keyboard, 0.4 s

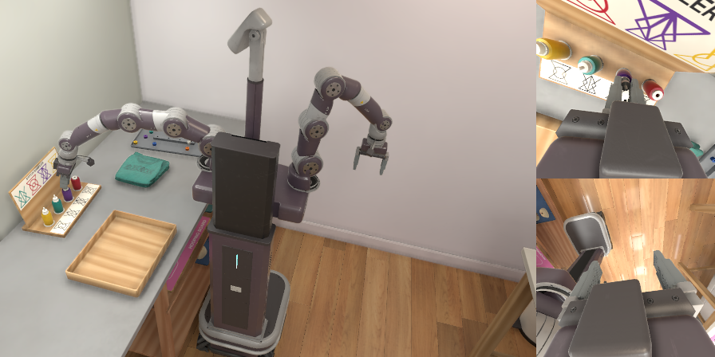R 473 1036 1380, 0 100 0, 97 0 -24, 94. L -761 1210 1391, -28 96 -1, -5 0 100, 17. Base. Camera 1316, 4 63 78, 100 -7 0

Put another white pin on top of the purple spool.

L> f9 x6
